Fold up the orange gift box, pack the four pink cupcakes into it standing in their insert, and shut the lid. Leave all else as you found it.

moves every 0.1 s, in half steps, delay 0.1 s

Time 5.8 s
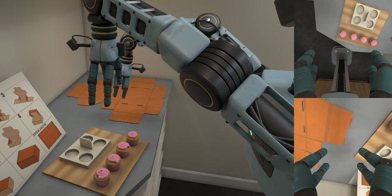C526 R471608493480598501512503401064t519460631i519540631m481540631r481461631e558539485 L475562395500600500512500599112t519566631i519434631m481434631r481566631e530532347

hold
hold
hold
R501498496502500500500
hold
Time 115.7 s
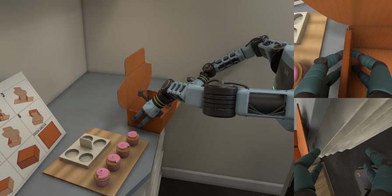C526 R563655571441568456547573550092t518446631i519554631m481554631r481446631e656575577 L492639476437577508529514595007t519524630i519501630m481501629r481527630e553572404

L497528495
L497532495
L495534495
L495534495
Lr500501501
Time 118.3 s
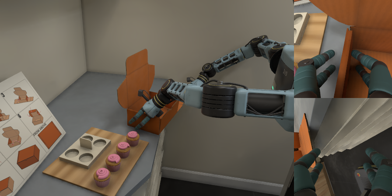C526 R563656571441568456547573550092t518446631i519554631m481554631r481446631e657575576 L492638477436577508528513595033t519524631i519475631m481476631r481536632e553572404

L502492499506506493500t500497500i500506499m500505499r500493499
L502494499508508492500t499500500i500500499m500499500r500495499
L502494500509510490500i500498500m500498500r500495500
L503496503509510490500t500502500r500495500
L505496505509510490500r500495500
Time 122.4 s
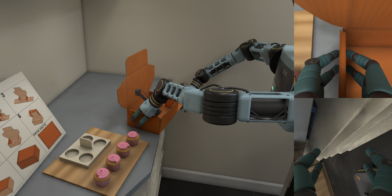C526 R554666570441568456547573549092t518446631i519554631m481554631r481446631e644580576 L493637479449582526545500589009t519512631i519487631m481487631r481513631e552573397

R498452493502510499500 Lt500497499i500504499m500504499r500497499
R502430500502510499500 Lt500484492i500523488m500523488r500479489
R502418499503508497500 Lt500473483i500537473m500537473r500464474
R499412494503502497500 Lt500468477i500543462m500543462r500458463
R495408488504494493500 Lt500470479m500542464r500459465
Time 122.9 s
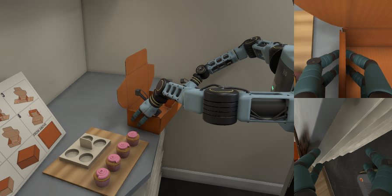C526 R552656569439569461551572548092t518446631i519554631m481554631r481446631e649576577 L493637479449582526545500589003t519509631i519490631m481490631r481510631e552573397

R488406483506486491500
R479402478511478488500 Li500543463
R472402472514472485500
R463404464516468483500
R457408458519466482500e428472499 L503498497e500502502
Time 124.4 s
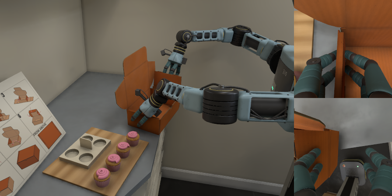C526 R530612540469591472537539585091t519447631i519554631m481554631r481447631e623561571 L493637479449582526545499590002t518508630i519490631m481490631r481509630e552572397

R490510456494514515500t500501500i500499500m500499500r500500501
R491516461492512515500t500501500i500498500m500499500r500500501
R489520462492508515500m500499500r500499500 Li500544461m500542463r500460466
R488524464492506515500t500502501i500497501m500497501r500501500
R488526466492506517500t500508501i500489501m500489501r500510500
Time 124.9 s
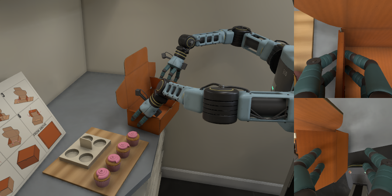C526 R528614533459587472540545580088t519448631i519552631m481552631r481450632e623562572 L493637479449582526545500589002t518508630i519490631m481490631r481509630e552572397

R490528467492506517500t500516500i500477500m500477500r500521499e496506499
R489530469492506517500t500527497i500460494m500460494r500537494e496506499
R491530471492506515500t500500499i500502499m500502499r500494499e494510499
R492534473493506513500r500482500
R491534477495504511500t500494501i500513501m500513501r500480502
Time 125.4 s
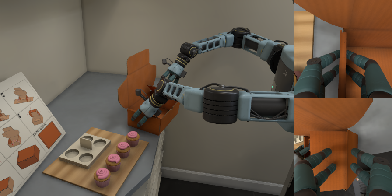C526 R525620526448580469538554575039t519469630i519524630m481524630r481478629e623564572 L493637479449582526545500589002t518509630i519491631m481490631r481509630e552572397

R491530479502504509500t500498500i500506500m500506500r500484500
R492524484507504504500t500501500i500498500m500498500r500500501
R495522486512504501500t500506499i500490499m500490499r500514499
R496522491517504498500t500514498i500478496m500478496r500528496
R495522495521504497500t500525494i500463488m500463488r500543487
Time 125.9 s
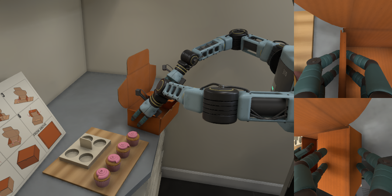C526 R522626523443577471537555575059t519461631i519536631m481536631r481459631e621566571 L493637479449582526545500589002t518509630i519491631m481490631r481509630e552572397

R495520495526504494500t500498501i500503501m500501501r500502501 Lt501471482i500542462r500460467
R492522492533504492500t500493502i500514503r500490502
R490526489540502489500t500493503i500516504m500507503r500488503
R487530495543504492500i500507502m500502502r500494502
R490526500542504496500t500504500i500497500m500501500r500498501
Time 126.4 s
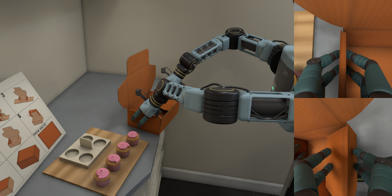C526 R521631522447584488541538583045t519469631i519530631m481532631r481468631e614564567 L493637479449582526545500589002t519509630i519490631m481490631r481509630e552572397

R491522504541506500500t500505499i500490498m500490498r500510499
R492516506536504503500i500490498r500512498e459488467
R494512507530504503500t500504499i500491498m500490498r500513498e467494473
R496506507523502506500t500504499i500493498m500491498r500511498e476494480
R497504505519502505500i500493498m500492498r500510498
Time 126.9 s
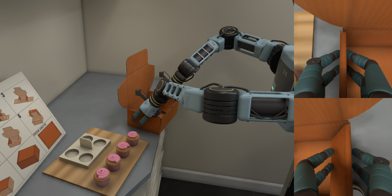C526 R519635523447584513544514589033t519475630i519524630m481526630r481472630e605562561 L493637479449582526545500590002t519509630i519490631m481491630r481509630e552572397

R498502508517500504500t500503499i500493498m500492498r500509498
R498502508517500504500t500503499i500493498m500492498r500509498
R498502510516500504500t500507499i500489497m500488497r500512497
R497502514512502503500t500507499i500488497m500488497r500513497
R498502516508502500500t500506499i500488497m500488497r500513496
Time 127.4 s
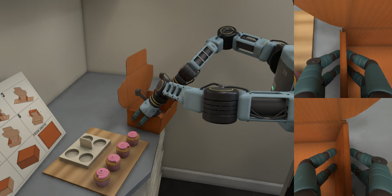C526 R518636526445580524544503590021t519481629i519518628m481519629r481479629e602561558 L493637479449582526544500590002t519509630i519490631m481491630r481509630e552572397

Rt500505499i500488496m500488496r500515495 Lr500459465
Ri500488496m500488496r500517495
R501502504502500500500t500506498i500487495m500487496r500518494
Ri500486494m500486495r500519493
Rt500508497i500485493m500485494r500521492
Ri500484493m500484494r500522492
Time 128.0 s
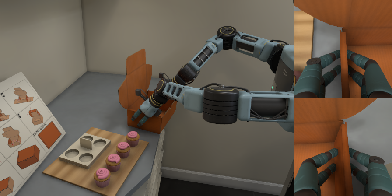C526 R518636527445579527544501590014t519484628i519515629m481516629r481479629e602561558 L494637479449582526544499590002t519509630i519491630m481492630r481510631e552572397

Rt500509497i500483492m500483493r500523491
Rt500510496i500482491m500482492r500524490
Rt500509497i500483492m500483493r500523492
Rt500504499i500492497m500492497r500510497
Rt500499500i500501500m500501500r500499500
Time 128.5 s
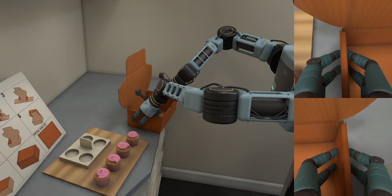C526 R518636527445579527544501590013t519485628i519514629m481516629r481480629e602561558 L494637479449582526544499590002t519509630i519491630m481492630r481510631e552572397

Rt500497500i500503500m500503500r500497500
Rt500496500i500504500m500504500r500496500
Rr500498500
Lt499471482m500540465r500458464
L503498497500502502500
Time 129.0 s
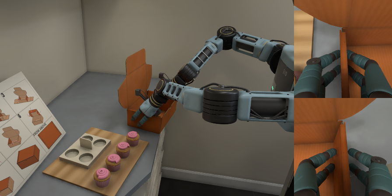C526 R518637528445579527545501589023t519480629i519519629m481520629r481474630e602562558 L493637479449582526544499590002t519509630i519491630m481492630r481510631e552572397

hold
hold
Rt500496502i500502502m500502502r500498502 L500498498
Rt500495502i500499502m500499502
Rr500498501
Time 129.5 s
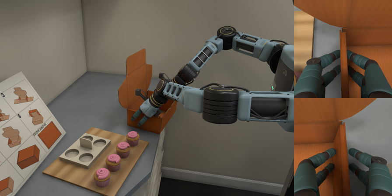C526 R518637528445579527545501589026t519477630i519520630m481521630r481472631e602562558 L493637479448582526544500590002t519509630i519491630m481492630r481510631e552572397

Ri500496501m500497501
Ri500495500m500496500
Ri500495500m500495500
Ri500495500m500495500r500501500
Ri500495500m500495500
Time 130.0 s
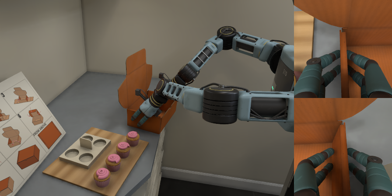C526 R518637528445579527545501589023t519475631i519514631m481516631r481470631e602562558 L493637479448582526544500590002t519509630i519491630m481492630r481510631e552572397

Ri500495500m500495500
Ri500500499m500498500
Rt500509498i500486493m500487494r500516496
Rt500522492i500469480m500470481r500535486
Rt499531485i500458466m500459467r500547473
Ri500459465m500459466r500546472 L504498499t500472482r500458463
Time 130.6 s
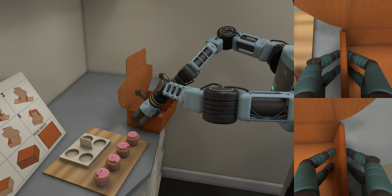C526 R518637528445579527545500589014t519479630i519509630m481511630r481474630e602562558 L493637479448582526544500590002t519509630i519491630m481492630r481510631e552572397

R501498496t500524488i500462468m500463469r500535479
Rt500521489i500465470m500466471r500528483
hold
Ri500465469
hold
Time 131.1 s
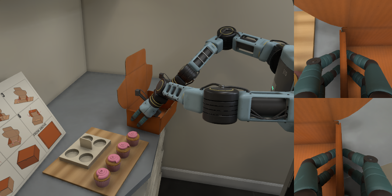C526 R518637528445579527545500589002t519485627i519504628m481505627r481486627e602562558 L493637478448582526544500590002t519509630i519490631m481491630r481510630e552572396

hold
L506498501498500501500t500474485i500541465m500539468r500460467
L504498501495498503500t500479489i500535473m500533476r500466475
L504498499495496503500t500485493i500529481m500526484r500473483
L502500499495496505500t500489496i500524486m500521489r500478488
L502502499499496506500t500491497i500521489m500518491r500481490
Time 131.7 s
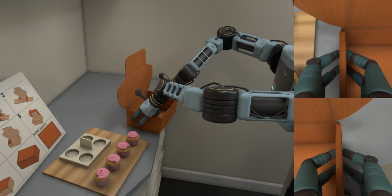C526 R518637528445579527545500589002t519485627i519504628m481505627r481486627e602562558 L493637478447582523543502590003t519509630i519490631m481491630r481510630e552572397

L502506499500498508500t500492497i500518490m500515492r500483491
L505508497504500509500t500493498i500517492m500514494r500485493
L505510497503500511500i500516492m500512494r500487494
L505514497503500511500t500494498i500515493m500512495r500488495
L503516497503500511500i500514493m500511495r500489495
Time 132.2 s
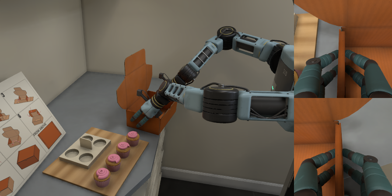C526 R518637528445579527545500590002t519485627i519504628m481505627r481486627e602562558 L493638478442579523542504591004t519510631i519489631m481490631r481510630e552572397

L503516497m500510496
Lt499495498i500513494r500490496
hold
L503514497501500502500t499493497i500511496r500491497
Lm500509497
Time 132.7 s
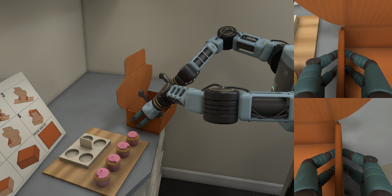C526 R518637528445579527545500589002t519485627i519503628m481505627r481486627e601562558 L493638478439576524541505591005t519509631i519488631m481489631r481510630e552572397

hold
Lt500494497
Lt500495498i500509496m500508497r500493498
L501516496m500507497r500494498
L501520496t500496498i500508497m500506498r500495498
Li500507497
L501522496
L501524496t499497499r500495499
L501526494i500506498m500505498r500496499
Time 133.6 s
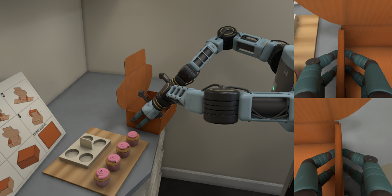C526 R518637528445579527545500589002t519485627i519503628m481505627r481486627e601562558 L493638478440576524541504591005t519509631i519488631m481489631r481511630e552573397

L499528494
hold
L499526496
hold
hold
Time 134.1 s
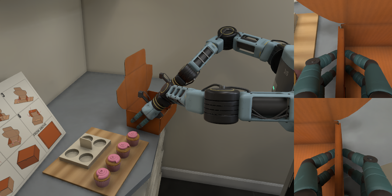C526 R518637528445579527545500589002t519485627i519503628m481505627r481486627e601562558 L493639478441577523542504591006t519510631i519488631m481489631r481511631e552573397

Lt500498499i500503499m500502499r500498499
L499522498t501500500i500501500m500501500r500501500
Rt500522488i499465468m499466472r499529483 L499520498t500502500i500498500m500498500r500502500
L499516498t500504500i500496500m500496500r500504500
L499512498t499512500i500490500m500489500r500510500
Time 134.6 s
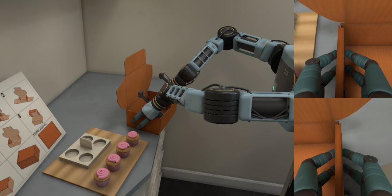C526 R518637528445579527545500589002t519485627i519503628m481505627r481486627e601562558 L493639478442578523542504591008t519511631i519487632m481488631r481512631e552573397

L499506498t500514500i500487499m500487500r500512500
L499498498t500510500i500491499m500491500
L501490496
L505476495i500499500
L510460492m500499500
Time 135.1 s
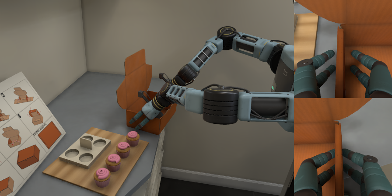C526 R518637528445579527544500590002t519485627i519503628m481505628r481486627e602562558 L493638478441577523542504591034t519525631i519474631m481475631r481524631e552572396

L517440490r500501500
L524424487
L529404484
R498498500 L532396477
R480498505502498500500 L527414455
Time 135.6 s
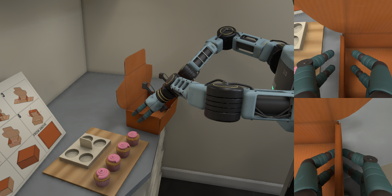C526 R518637528445579527545500590002t519485627i519503628m481504628r481486628e602562558 L497626476438575524541504591035t519525631i519474631m481475631r481525631e552566391

R460498511502496500500 L520440435
R445498515500494500500 L514464419
R440498518500494500500 L510472418
R438498520500492502500 L507482440
R441496521
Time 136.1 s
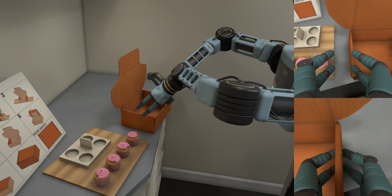C526 R509637530445579526542500591002t519485627i519503628m481504628r481486628e599563555 L501613464438575525541504591035t519525631i519474631m481475631r481525631e555560377

R459498515
hold
R493498502500498502500
hold
hold
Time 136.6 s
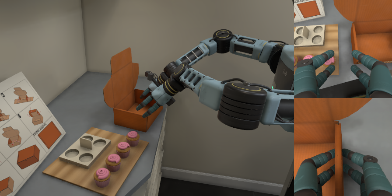C526 R501637533444579524539500592002t519485627i519503628m481504628r481486628e596565552 L501612460438575524541504591035t519525631i519474631m481475631r481525631e556559373

hold
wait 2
R506500501 L502498500
hold
hold
Rt500523487i499465468m499467472r499529483
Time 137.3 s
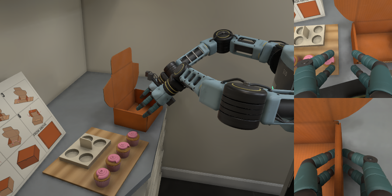C526 R501637533443579524539501592002t519485627i519503628m481504627r481486628e596565553 L501612460439575524541504591035t519525631i519474631m481475631r481525631e556559373

hold
hold
R502498499504502499500t500518491i499470476m499473480r499523489 L514500477505486495500t500512500i500488500m500488500r500512500
R504498499507504498500t500513495i499476484m499480488r499514495 L524500454509472488500t500515500i500486500m500485500r500515500
R505498497509506498500t500507498i499483490m499487493r499506499 L532500436514462485500r500512500
R505498497509506498500t500505499i499487493m499491496r499502500 L534500430514460483500e516498459
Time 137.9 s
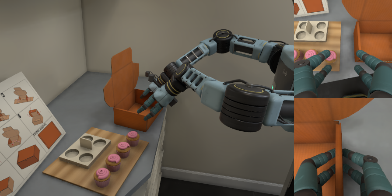C526 R502637533445579527541498591004t519484628i519504628m481504628r481484628e595564552 L504612454440577520530498595059t519538631i519463631m481463631r481537631e557560369

R503502497506506499500t500503499i499489494m499494497r499500500 L534502430514458483500i500497500e519496457
R502506499503504503500t500502499i499491495m499496498r499499500 L534502430513458482500m500499500
R502510500503502505500t500502500i499493496m499498499r499498501 L534502430513456482500
R504510501503500505500t500502500i499494497m499499500r499498501 L534500430513456482500
R504514501503500505500i499495497m499501500r499498500 L534500430513456482500
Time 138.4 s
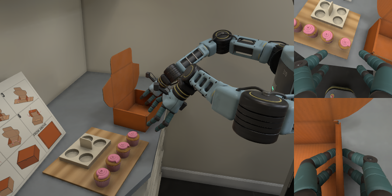C526 R502638533444577530543496590005t519482629i519504628m481504628r481481630e595565551 L511612441444582512503487599063t519540631i519460631m481460631r481539631e561559362

R504516501503500505500t500502499i499496498m499501500r499499500 L534502430513458482500
Rt500505499i499494498m499498500r500506498e495502495 L533502432514458483500
Ri498494499m500495499 L533502432515458481500
R502514500t500504500i498495499r500504499 L531502431513456481500
Ri498494498 L531502431513456481500
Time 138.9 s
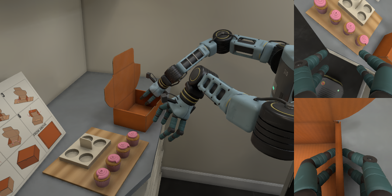C526 R502638533443576531543496590005t519482629i519504629m481504629r481482629e594565550 L518612426451587505471478593064t519540631i519460631m481460631r481539631e567561352

Ri498494498r500502500 L531502431513456482500
Ri498495498 L531500431513458482500
Ri498495498 L532500430513458482500
Ri498495498 L533502432515458481500
Ri498495498 L533502432515456481500
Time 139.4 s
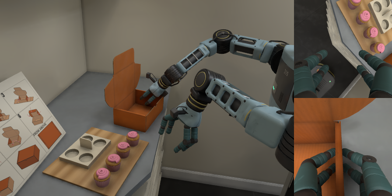C526 R502638533443577531543496590005t519482630i519504629m481504629r481481630e594565550 L526613410463593501439474575064t519540631i519460631m481460631r481539631e578564340

Ri498496498 L531502431513456482500
Ri498496498 L531500431513458482500
Ri498496498m500496498 L532502430513458482500
Ri498496498 L534502430515458481500
Ri498496498 L533502432515458481500
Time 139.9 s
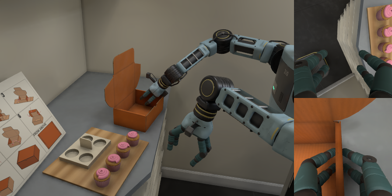C526 R502638533443577531543496590006t519482630i519504629m481504629r481481630e594565550 L532614397473596501418476552064t519540631i519460631m481460631r481539631e588566333

Ri498496499 L531500431513458482500
Ri498496499 L530500435513460482500
Ri498496499 L522500454507472487500
Ri498496498 L512500476504484493500
Ri498496498m500495497
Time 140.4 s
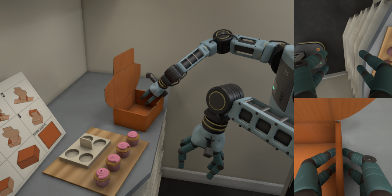C526 R502638533443577531543496590006t519482630i519504630m481504629r481482630e594565550 L538614384483598505405482526064t519540631i519460631m481460631r481539631e601569328

Ri498496498
Ri498496498
Ri498496499
Ri498496499
Ri498496499r500503499
Ri498496498 L499498506
Ri498496498
Ri498496498
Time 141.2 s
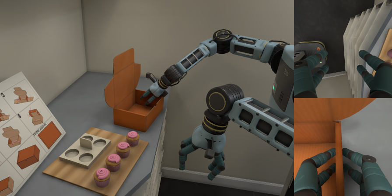C526 R502638533444577531543496590006t519482630i519504630m481504628r481482630e594565550 L538614384484599505405483525064t519540631i519460631m481460631r481539631e601569328

Ri498497498
R501512502503500505500i498497498 L501500502
Ri499497498
Ri499496499
Ri499496499m500494497
R503508503505502503500t500503499i499496499
R503504503508504502500i499497499
R502500500508506502500i499497498
R502500500i499497499
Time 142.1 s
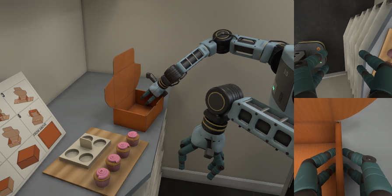C526 R502638533444576533544494590006t519482630i519504630m481504628r481481630e594564549 L538614384484599505405483525064t519540631i519460631m481460631r481539631e601569328

R502504500505504503500i499497499
R501508502i499497499
R501512502i499497499
R501514502i499497499
Ri499497499
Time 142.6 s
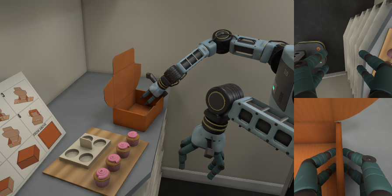C526 R502638533445576534545493589006t519482630i519504630m481504628r481481630e593565549 L538614384483599505405483525064t519540631i519460631m481460631r481539631e601569328

Ri499497499
Ri499497499
Ri499497499
Ri499497499
Ri499497499
R502508500503502503500i499497499
R504504501501500502500i499497499
R504500499i499497499
R504498499501500502500i499497499
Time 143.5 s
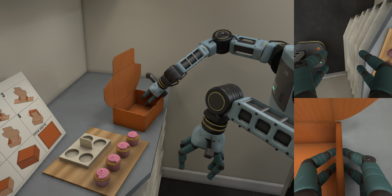C526 R502638533445577533544493589006t519482630i519504630m481504628r481481630e593565549 L538614384484599505405483525064t519540631i519460631m481460631r481539631e601569328

Ri499497498
Ri499497498
R502498499502502500500
R502498499504502499500
R502498500504504499500
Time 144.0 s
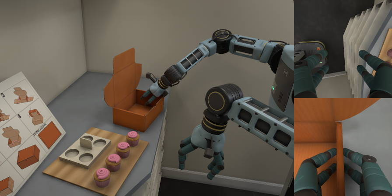C526 R502638532445577534545492589006t519482629i519505630m481504628r481481630e593564549 L538614384484599505405483525064t519540631i519460631m481460631r481539631e601569328

R502498500506504499500t500502500i499496499
Ri499496499r500505498
R502500500502502500500i499496498m500496498
Ri499496498
Ri499496498
Ri499497498
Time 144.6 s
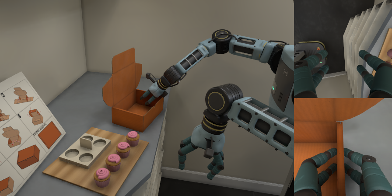C526 R502638533446576536546490588006t519482630i519504630m481503628r481481630e593564548 L538614384484599505405483525064t519540631i519460631m481460631r481539631e601569328

Ri499497498
Ri499497498
Ri499496498
Ri499496499
Ri499496499
Ri499496499
Ri499496498
Ri499496498
Ri499496498
Ri499497498
Rt500501500i500498499m500498499r500503499
Rt500499500i500499500m500499500r500499500
Rt500498500i500502500m500502500r500498500
Rt500496500i500504500m500504500r500496500
Rt500491500i500515500m500517501r500491500
Rt500494501i500519501m500518502r500492501
Rt499498501m500515502r500496501
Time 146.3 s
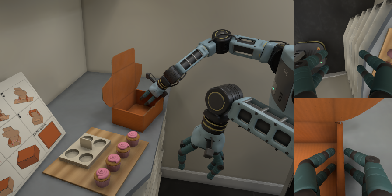C526 R502638533446576536546490588027t519474630i519517631m481516629r481473630e593564548 L538614384484599505405483525064t519540631i519460631m481460631r481539631e601569328

R501500502m500509501r500502501
R501498502m500505501
R501494502
R502492500500500502500
R499492498497500505500
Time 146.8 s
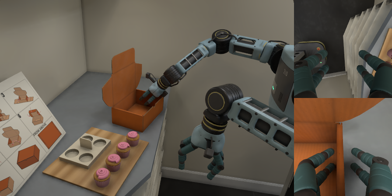C526 R502637533446576536546490588034t518475631i519525631m481525631r481475631e593564548 L538614384484599505405483525064t519540631i519460631m481460631r481539631e601569328

R493494496492498508500
R487496493490498508500
R487498495492498506500
R493500496495498505500
R499500498
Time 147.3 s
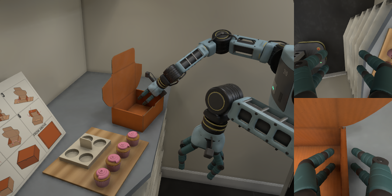C526 R500636531443576532546497589034t518475631i519525631m481525631r481475631e593564549 L538614384484599505405483525064t519540631i519460631m481460631r481539631e601569328

hold
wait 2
R503502503t500505500i500495500m500496500r500505500
R503504505
R503506505t500505500i500494500m500496500r500505500
R503508503t500505500i500494500m500496500r500505500
